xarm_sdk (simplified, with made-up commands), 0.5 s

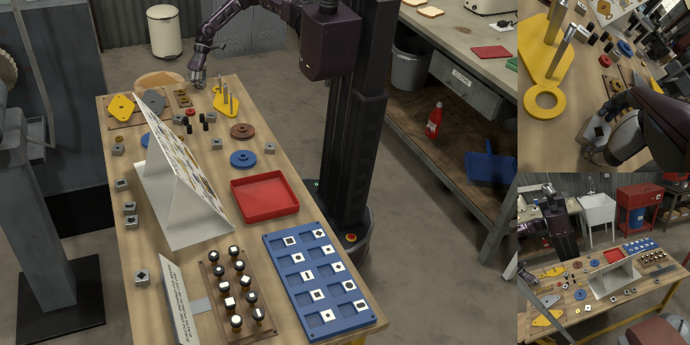R 438 -314 847, 0 0 -100, 67 74 0, 45, tips 13 11 104, 20 68 105, 5 68 105, -8 34 56, -18 33 50. Base. Camera 782 1408 1843, -25 -72 -65, -95 32 1
arm.set_servo_cartesian([437.6, -314.4, 846.6, -179.9, 0.0, 138.0])
arm.set_gripper_position(474)
arm.move_thumb(12.7, 10.6, 104.2)
arm.move_index(19.7, 68.2, 105.3)
arm.move_middle(5.2, 68.2, 105.1)
arm.move_ring(-8.3, 34.0, 55.5)
arm.move_little(-17.9, 33.0, 50.3)
base.move(0.0, 0.0, 0.0)

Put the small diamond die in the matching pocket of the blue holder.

arm.set_servo_cartesian([437.9, -314.9, 842.8, -179.6, 0.1, 137.8])
arm.set_gripper_position(381)
arm.move_thumb(12.7, 15.7, 104.2)
arm.move_index(19.7, 63.2, 105.3)
arm.move_middle(5.2, 63.2, 105.1)
arm.move_ring(-8.6, 34.2, 55.2)
arm.move_little(-17.7, 33.0, 50.5)
base.move(0.0, 0.2, 0.0)
